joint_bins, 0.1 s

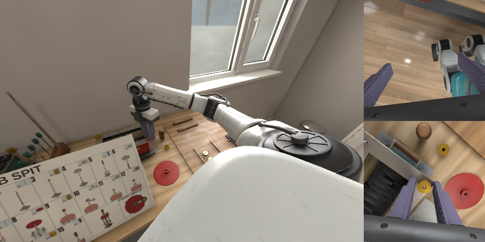R joints 65 46 -55 87 -109 105 118, 515 -310 131, 0 0 -100, -100 -9 0, 34. L joints 12 127 26 129 -38 92 -135, 248 279 365, 0 0 -100, 0 -100 0, 128. Torso joints 339. Base. Head -52 38. Camera 123 -68 561, 49 -62 -61, -79 -61 0

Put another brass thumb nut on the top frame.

137 131 122 129 135 130 126 68 128 127 127 130 127 127 129 255 130 128 128 128 128 128
